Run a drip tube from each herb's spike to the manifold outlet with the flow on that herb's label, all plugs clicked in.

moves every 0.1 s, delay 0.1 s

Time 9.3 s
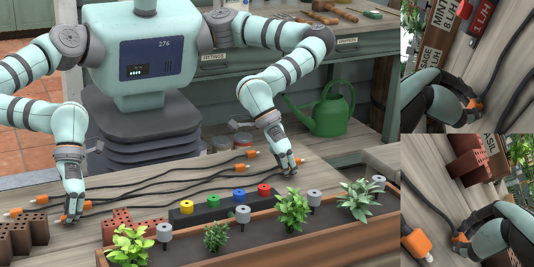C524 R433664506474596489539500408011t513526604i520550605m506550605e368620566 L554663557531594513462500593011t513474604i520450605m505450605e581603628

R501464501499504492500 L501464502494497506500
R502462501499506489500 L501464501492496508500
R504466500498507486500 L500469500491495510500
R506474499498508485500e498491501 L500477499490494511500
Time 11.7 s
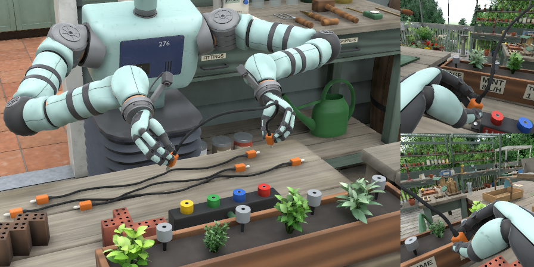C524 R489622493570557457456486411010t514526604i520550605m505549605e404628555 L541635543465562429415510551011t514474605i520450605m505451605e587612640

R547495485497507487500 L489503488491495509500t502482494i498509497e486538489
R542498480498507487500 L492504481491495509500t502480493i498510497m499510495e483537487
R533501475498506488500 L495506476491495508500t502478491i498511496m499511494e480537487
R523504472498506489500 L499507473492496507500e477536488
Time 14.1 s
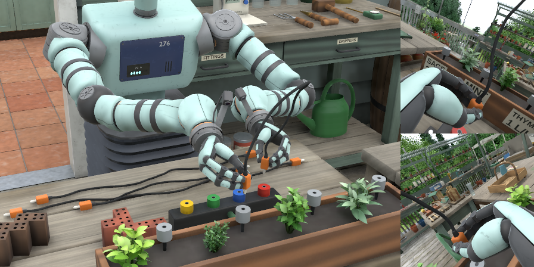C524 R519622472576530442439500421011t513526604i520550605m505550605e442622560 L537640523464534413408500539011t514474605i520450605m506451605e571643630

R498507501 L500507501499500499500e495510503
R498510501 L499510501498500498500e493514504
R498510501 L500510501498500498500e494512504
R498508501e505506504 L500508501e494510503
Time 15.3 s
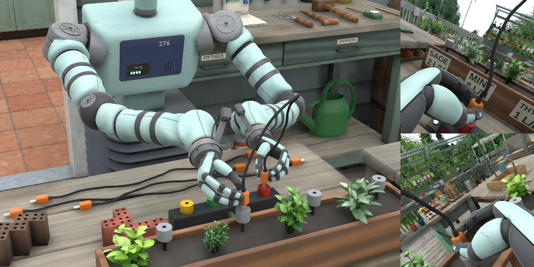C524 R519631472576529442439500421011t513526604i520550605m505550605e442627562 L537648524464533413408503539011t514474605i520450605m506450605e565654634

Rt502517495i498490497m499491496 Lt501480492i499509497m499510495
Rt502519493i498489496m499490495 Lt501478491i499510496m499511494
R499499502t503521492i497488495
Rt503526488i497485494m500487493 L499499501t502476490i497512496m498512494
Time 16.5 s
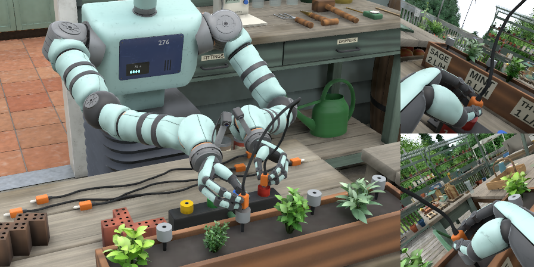C524 R519633472576529441439499421009t515529604i520550606m506551605e444628563 L537651524465532412408504538009t515471604i521449606m505450605e561659635

R503513500 L497511497
R503514499 L497512497
R503514499 L497512497
hold
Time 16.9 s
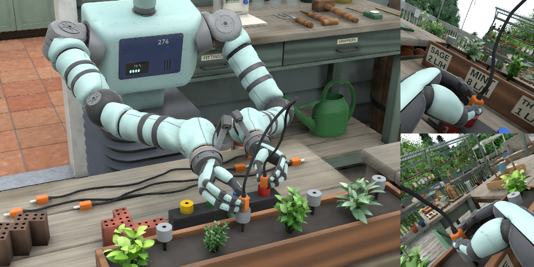C524 R519634473576528441439499421009t517530603i521551606m507551606e446627564 L537652524465532412408505538009t517470603i521448606m506449605e559660635

hold
hold
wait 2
R503512499t501523490i497486495m498487494 L498510497t501477490i497514495m499513494
R502511499t499500500i500499500m500499500 L498509497t500499500i500501500m500501500
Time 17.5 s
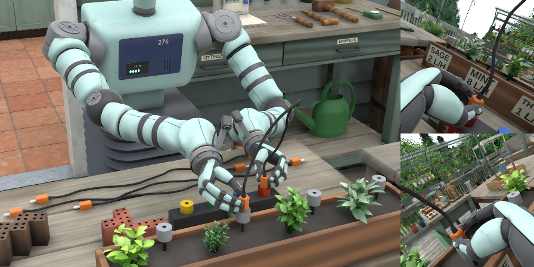C524 R519634473576528441439498421009t517530603i521551606m507551606e446628564 L537652524465532412408505538009t517470603i521448606m506449605e559661635

R502509500t500499500i500501500m500501500 L498507498t500501500i500499500m499500500
R501506500501500500500t499498500 L499503499501500501500t499502500i500499500m499499500
R498502501t499498500i499500499m499500500 L500500501500500500500t499502500i499499500m499499500
R495498504501499500500t499497500i499501499m499501500 L501496505t499503500i499499499m499498500
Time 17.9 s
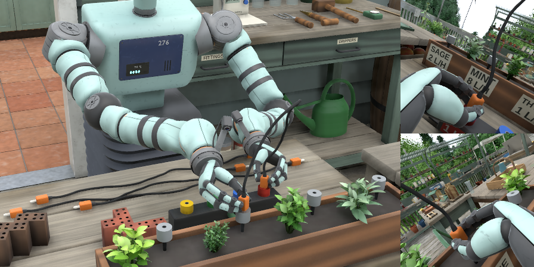C524 R519635473576528441439498421014t518528603i521555607m509554606e445629564 L536652524465532412408504538014t518472604i521445607m507446605e559661635

R490493510500499501500t498492501i499507499m498507500e487517501 L503491512t497508500i499493499m499492500
R485488516500499502500t497487501i499512499m497512499e484520502 L503486519501501499500t497513500i500489499m498486499
R482483523500498504500t497483501i499515499m497516499e480517500 L501483527502502497500t497517501i500485500m499484500
R482483527501497507500t497486500m499511499e478514499 L500483531505502495500t497513501i500489500
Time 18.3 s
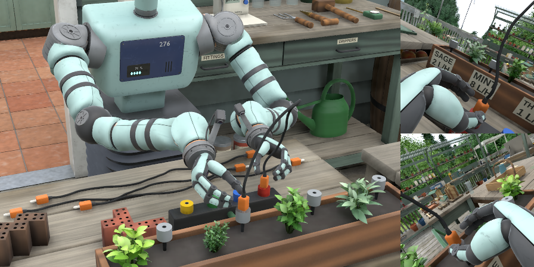C524 R515632477576530443441497420033t515518604i520564606m506564606e438636564 L538649529464534413408505539033t515482604i520437606m506436605e561662639

R481487528502495511500i500505500 L499484531508504492500m500495500
R481491527502493514500m500501500 L500486528510505491500e519487507
R479494523502492516500 L502487522511505490500e519482503
R477498519503492517500 L503488518511506489500
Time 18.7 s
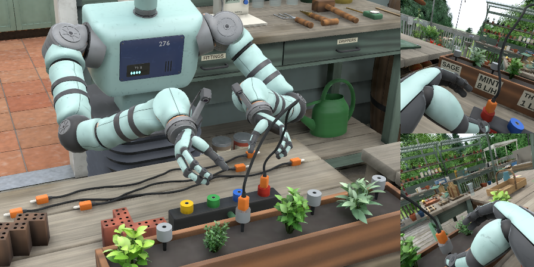C524 R507627489574545450449489415052t513507604i520572605m506572605e428642563 L538643542464548420411510545051t513493605i520428606m506428605e568658644

R475502517503492517500 L505489515512506489500
R474504515503493517500 L507490512512505490500
R474504513503493517500 L507490511511505490500
R474504513503492517500e477496495 L507491511512506489500
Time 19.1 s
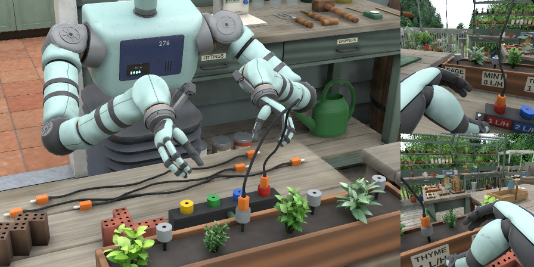C524 R496629496565564459462481409052t513507604i520572605m505572605e419644562 L541639549468566432418516555052t513493605i520428606m506428605e575650644

R474504514503492516500e477495496 L508490511512506489500
R475504514503492516500e479495497 L508490511511505490500
R475504513503492517500 L507491512511505490500
R474505513503493517500 L507492512512506490500
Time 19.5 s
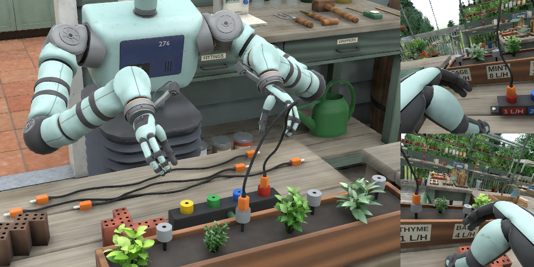C524 R484631502551580469479477405052t513507604i520572605m505572605e409642560 L545636554474581448425518564052t513493605i520428606m506428605e581641643

R474504513503493517500 L507494511512506490500
R474505513503492516500 L508497511511505489500
R473506513503492516500 L509500511511505489500
R473506513503493517500 L509504511511505490500
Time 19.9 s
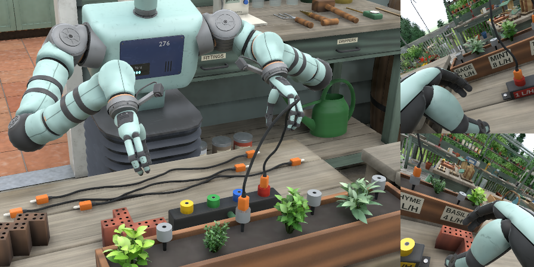C524 R472634508533592477496477403052t513507604i520572605m505572605e400640560 L549634559485592465434517573052t513493605i520428606m506428605e584632642

R473506512503493517500 L509506510511505490500
R473507512503493516500 L510506510511505490500
R472507513503493516500 L509507511512505490500
R472507513503492517500 L509507511512506489500
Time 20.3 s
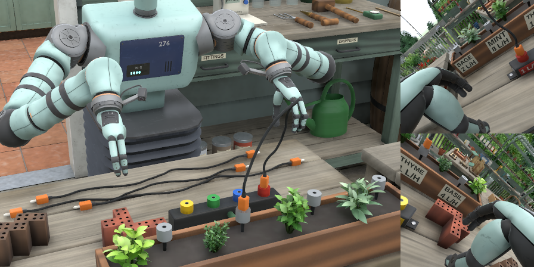C524 R459638513511598483512482402052t513507604i520572605m505572605e391638561 L554638564497598482443513581052t513493605i520428606m506428605e587627643

R472507513503492517500e477485503 L509507511511506489500
R473508512503493516500e477485503 L510508511511505490500
R475511511503493516500 L509511510511505490500
R479515510503493515500 L507516509511505490500
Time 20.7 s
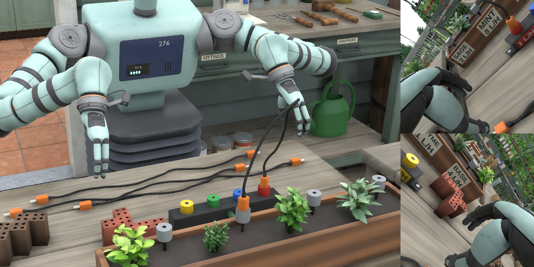C524 R447642518488598486527490404052t513507604i520572605m505572605e381632563 L558642569512599499452507587052t513493605i520428606m506428605e588623645

R484518508502494513500 L505519506509504491500
R489520506502495511500 L503520504507503493500
R494518503501497508500 L501518503505502496500
R499514502501498505500 L500514502503502497500
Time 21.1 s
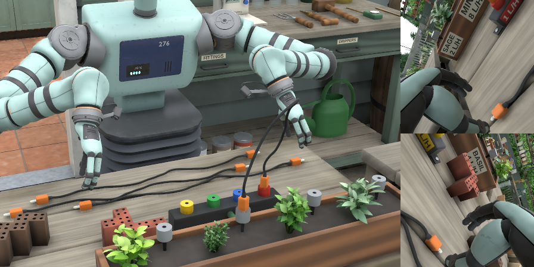C524 R440651521471595487536499407052t513507604i520572605m505572605e376633565 L561651572525596510457501590052t513493605i520428606m506428605e587625644

R500507502 L499507501
hold
hold
R500498501
hold
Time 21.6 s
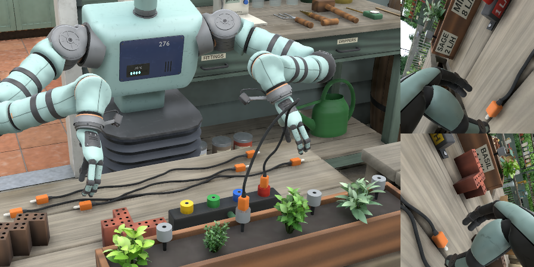C524 R439654521468594488538501407052t513507604i520572605m505572605e376634566 L561654572527596512459500591052t513493605i520428606m506428605e587627644

L500499501
R501499500
hold
R501499501
hold
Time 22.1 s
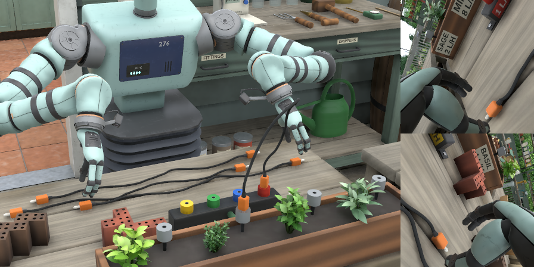C524 R440654521468594488537501407052t513507604i520572605m505572605e376635565 L561654572527596512459500591052t513493605i520428606m506428605e587627644

R500498501
hold
R500501501t500506500i500495500m500495500 L500501501t500496500i500504500m500505500
R500505501499501500500 L500505501500501500500
R499510501t500506500i500495500m500495500 L499510501501502500500i500504500m500505500
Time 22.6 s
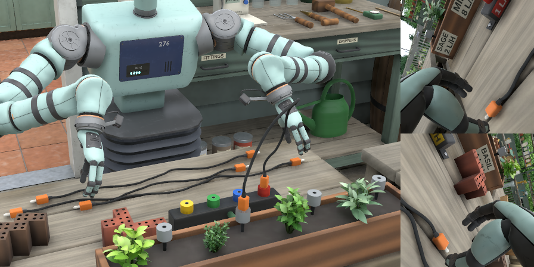C524 R440655521468594488537500407047t513510604i520569605m505569605e376635565 L561655572527596512459500591048t513491605i520430606m505431605e587627644

R499514501t500504500i500495500m500495500 L500515502500503500500t500496500i500505500m500505500
R500516501t500504500i500495500m500495500 L500517502t500496500i500505500m500505500
R500515501500501500500t500504500i500495500m500495500 L499516501500501500500t500496500i500505500m500505500
R500512501t500504500i500495500m500495500 L499512501t500496500i500506500m500505500
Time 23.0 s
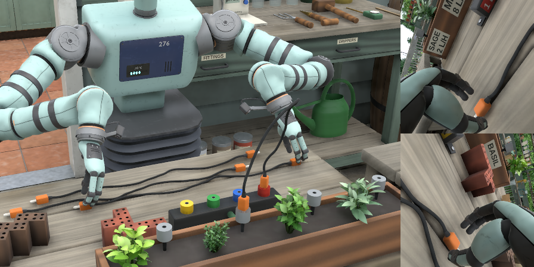C524 R440661521468594487536500407035t513515604i520563605m505563605e376638567 L561661572527596511462500592038t513487605i520436606m505437605e587631647

R500508501t500504500i500495500m500495500 L500507501t500495500i500506500m500505500
R500503501t500504500i500495500m500495500 L500503501t500495500i500506500m500505500
Rt500504500i500495500m500495500 Lt500495500i500506500m500505500
Rt500504500i500495500m500495500 Lt500494500i500506500m500505500
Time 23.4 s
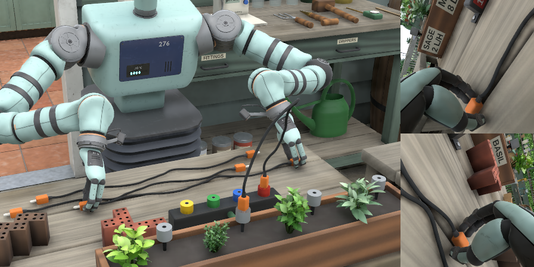C524 R440665521468594488536500407025t513520604i520557605m505557605e376641568 L561665572527596511462500593026t513481605i520443606m505443605e586634647

Rt499504500i500495500m500495500 Lt499494500i500506500m500505500
Rt499504500i500494500m500495500 Lt499494500i500507500m500505500
Rt500504500i500494500m500495500 Lt500494500i500507500m500505500
Rt500505500i500494500m500495500 Lt500498499i500502499m500505500
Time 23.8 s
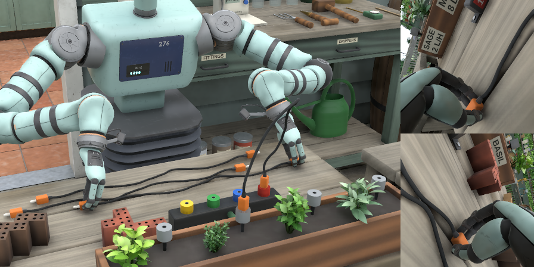C524 R440665521468594488536500407014t512524605i520551606m505551605e376641568 L561665572527596511462500593014t512476605i520449606m505449606e586634647

Rt500504499i500497499m500498499 Lt501493498i499505498m500502499
Rt501512496i499494497m500495497 Lt502485495i498508497m499505497
Rt502520493i498491496m499492495 Lt502477492i498511496m499508495
Rt503522492i498490496m499491495 Lt503476491i498512495m499509495
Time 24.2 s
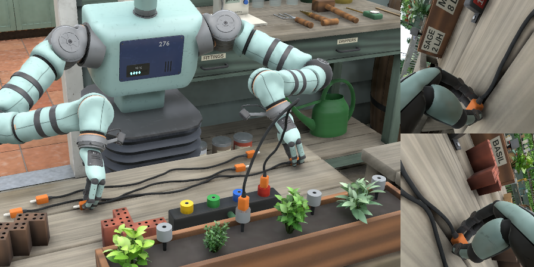C524 R440665521468594488536500407011t512525604i520549605m506549605e376641568 L561665572527596511462500593011t513475605i520451606m505450605e586634647

Ri498489496m499490495
Rt502515495i498492497m500493497 Lt502484495i498509497m500506498
hold
Lm500506497
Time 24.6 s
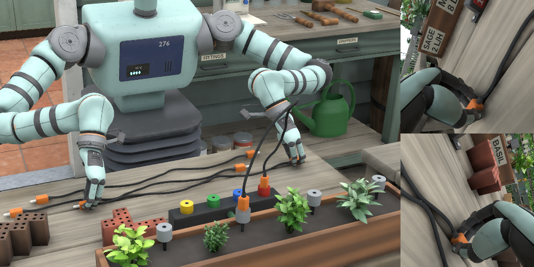C524 R440665521468594488536500407011t513525604i520549605m506549605e376641568 L561665572527596511462500593011t512474605i520451606m505450605e586634647

Ri499492497 L500499501
hold
hold
R500492500499500499500 L501494499499500501500
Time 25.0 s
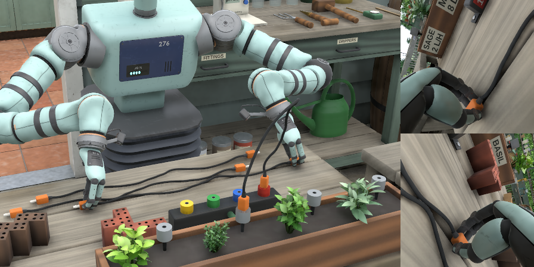C524 R440665521468594488536500407011t513525604i520549605m506549605e376641568 L561665572527596511462500593011t512474605i520451606m505450605e586634647

R501485498499501497500 L502486497498499502500
R502475495499503494500 L504476494496497504500
R503468493499504492500 L505468491494496505500
R504466493498505490500 L504466489492496507500
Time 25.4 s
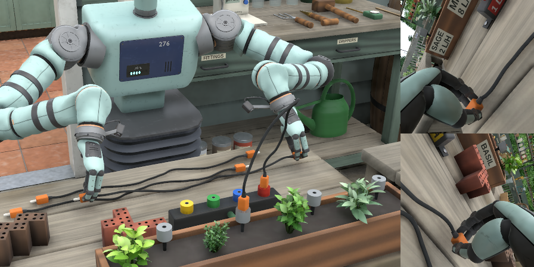C524 R441657519474596487533497406011t513525604i520549605m506549605e376638567 L562658570522597508459502591011t512474605i520451606m505450605e587631647

R505468493498506487500e505495496 L504467488490495509500
R506474495498507485500 L503473489489494510500
R507482498498508485500 L502479490489493510500
R507487500497508485500 L501484490488493510500e498508500
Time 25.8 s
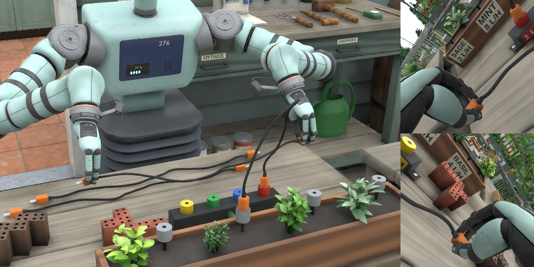C524 R444646516492599487522489403011t513525604i520549605m506549605e377635565 L563646564509599495451509587011t512474605i520451606m505450605e588627646

R508488500497508484500 L501485490488493511500
R508488500497508483500 L501486491488493511500
R508488500497508484500 L500486491488493511500
R507489501497508484500 L500486491487493511500
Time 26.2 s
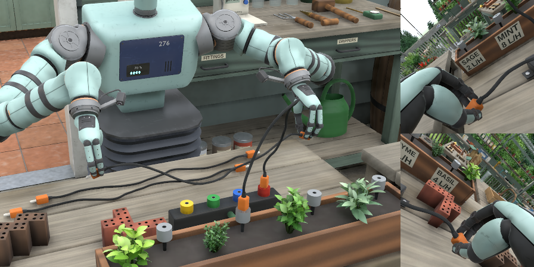C524 R448641515514597482506481402011t513525604i520549605m506549605e378637566 L564640558494597477440515579011t512474605i520451606m505450605e587629647

R508490501497508484500 L500486490488493510500
R508489500497508484500 L500486490488493510500
R508489500498507483500 L500486490488493511500t502482494
R510491501498508483500 L500487487488493511500t502483495
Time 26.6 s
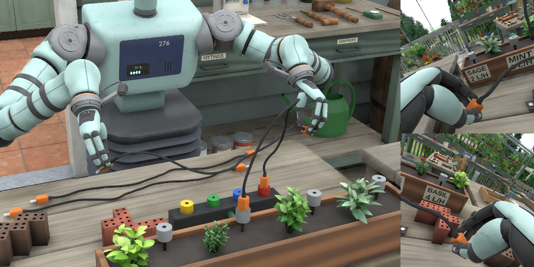C524 R453636515535590476489478403011t513525604i520549605m506549605e379641567 L563634553482589458429518569011t512474605i520451606m505450605e586632647

R514493502497508484500 L500488482487493511500
R519495503497508484500 L499489475487493511500t502481493i498511496m500507497
R524498505497508484500 L499489468488493511500t502479492m500508496
R528501506497508484500t502518494i498491497 L498489462488493510500t503477491i498513495m499509496
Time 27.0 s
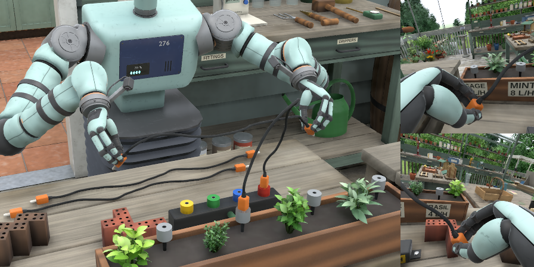C524 R461634515553578467472480406011t513525604i520549605m506549605e385647568 L563629542473576441420516557011t512474605i520451606m506450605e583637643

R531502507497508484500t502520493i498490496m499491496 L498490459487493510500
R532502508497508484500t503522492i498489496 L497490458487493511500m499510496
R532502508497508484500t502516495i498492497m499493497 L497490457488493511500
R531503505497507484500 L497491456488493510500
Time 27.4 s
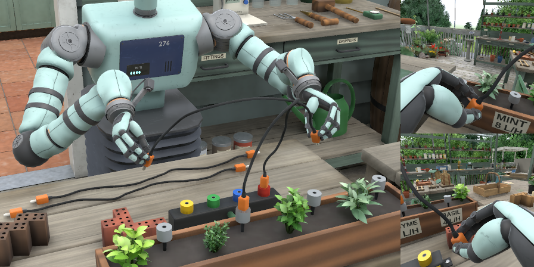C524 R475635517566562457456485411011t513526604i520549605m506549605e398656571 L563624523469559426412511546010t512473605i521451606m505450605e574639631

R529503502497507484500e524508505 L495492456488493510500
R526504494498507485500 L492494455488493509500
R522506485498506487500e520505504 L490497455489494508500
R517507480498505489500i499491497e518504505 L489499459491495507500
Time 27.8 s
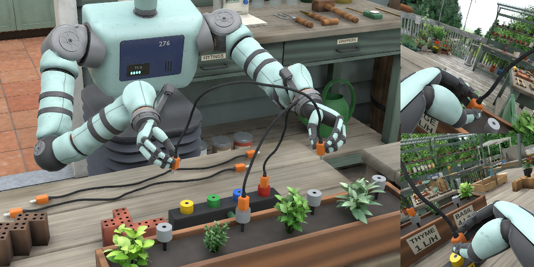C524 R488637515573545448444494417011t513526604i520549605m505549605e409661574 L561621502469541414407505536010t512473605i521451606m505450605e562637617

R512506478498504491500t502519493i499490496m499492496e513500501 L489500465493496506500
R507503482499503494500t503521492i498489496m499491496e508498499 L490500476495497504500
R503502488499502496500t503522492m499490496e506499500 L493500486497498502500
R501500495t502518494i498490497m500492497e503500501 L496498494t504481493i497511496m499509496
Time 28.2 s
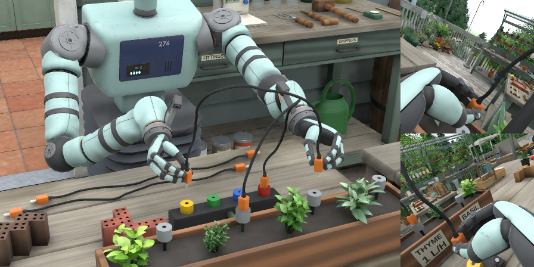C524 R493639507574535443439499421010t513526604i520549606m505549605e415662575 L557622488471530409405500531010t512473605i521451606m505450605e550631607

Rt502515495i499491497m500493497e501500500 Lt503484495i497510497m500507497
hold
Li498510496
R499498500
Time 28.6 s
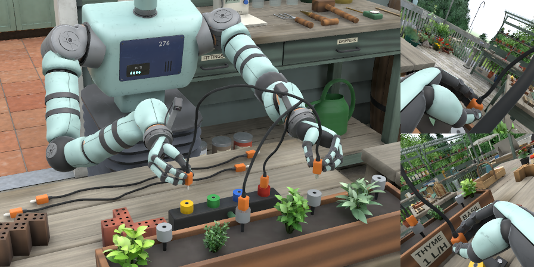C524 R493639506574534442439500421011t513525604i521549606m505549605e416662575 L556622487471529409405500530011t512474605i520451606m506450605e548629606

hold
hold
R499503501 L500503502500500501500
R499508501e501506506 L500507502501500503500
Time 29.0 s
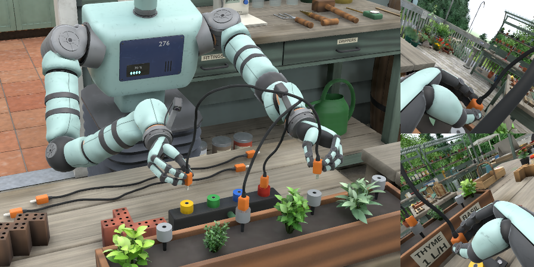C524 R493640505574534442439500421011t513525604i521549606m505549605e416662575 L556622487471529409405500530011t512474605i520451606m506450605e548629606

R499510501e503508508 L499510502501500503500
R499510501e501506507 L499510502500500503500
R499509501e500504505 L500508502
R499506501e499502502 L500505502
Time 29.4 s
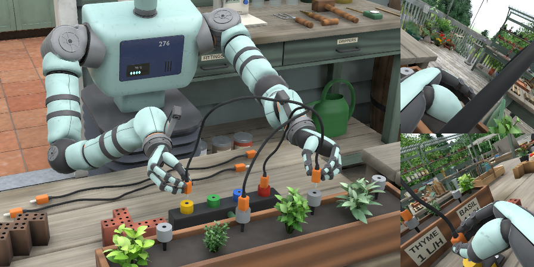C524 R493645505574534442439500421011t513525604i521549606m505549605e416665578 L556627487470529409405495530011t512474605i520451606m506450605e548631606

R499505501 L499504502
R500504501 L499503502
R500503501 L500503502
R500503501 L500503502
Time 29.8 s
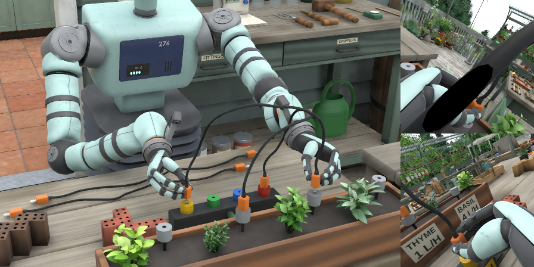C524 R493648505574534442439500421011t513525604i521549606m505549605e415666579 L556630487470529409405495530011t512474605i520451606m506450605e548632607

hold
L499500502
R500500501t501518494i497490496
Rt502520493i497489496m500491496 Lt503482494m499508496
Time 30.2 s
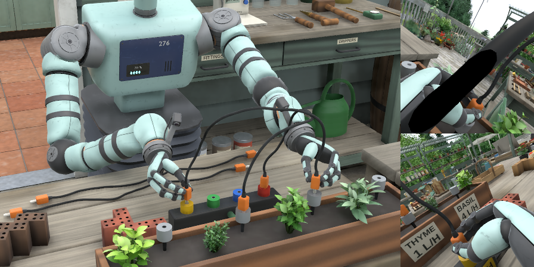C524 R493648505574534442439500421011t513525604i521549606m505549605e415666580 L556630487470528409405495530011t513474605i520451606m506450605e548633607

Rt502526489i497486494m499488494 Lt504476491i497513495m498511495
R501502501t505538478i496479489m498482489 L499502501t506464480i496520490m498517490
R501504501501500500500t506542473i495476487m498479487 L499504501501500500500t508457472i495525487m498521487
R502506501t506543473i494475487m498478487 L499506500t507457471i495525486m499522486
